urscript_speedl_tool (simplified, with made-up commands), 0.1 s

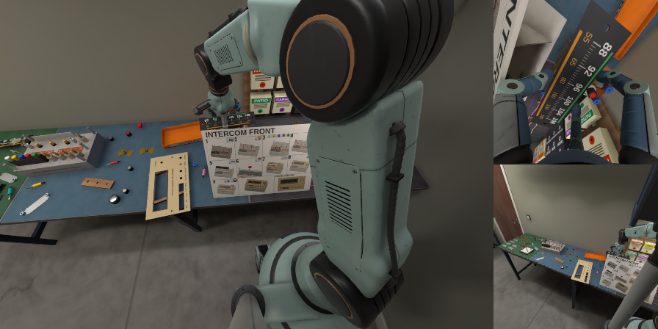R -88 468 478, -3 98 19, -17 -20 97, 72, tips 0 -46 147, 37 22 146, -37 22 146. Base. Head -5 60. Camera 713, 0 87 50, 100 0 0

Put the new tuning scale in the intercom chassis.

speedl(in_tool([0.000, 0.000, 0.000, 0.00, 0.00, 0.00]), a=5)
rq_move(152)
set_thumb([0.000, 0.000, 0.000])
set_index([0.000, 0.000, 0.000])
set_middle([0.000, 0.000, 0.000])
set_base([0.004, 0.101, 0.00])
set_head([0.00, 0.00])
